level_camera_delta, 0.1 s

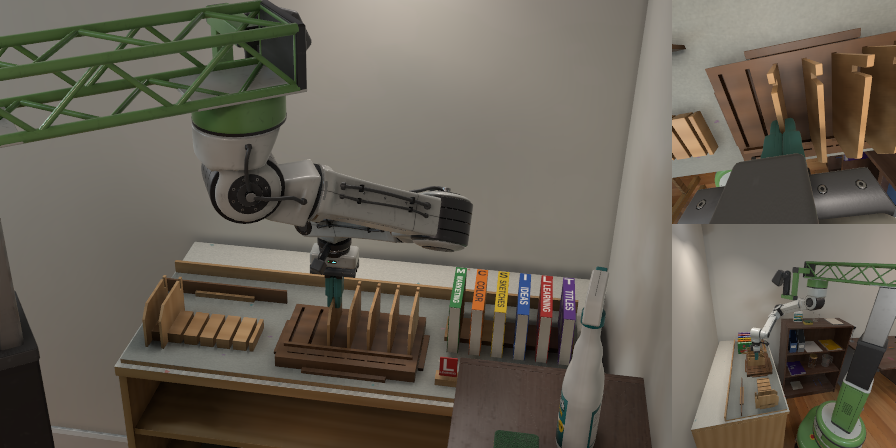R -8 1147 1759, 0 100 0, 98 0 -18, 5. Base. Camera 1260, 0 48 88, 100 0 0

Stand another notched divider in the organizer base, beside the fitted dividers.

R500501500500499500515 B500500500
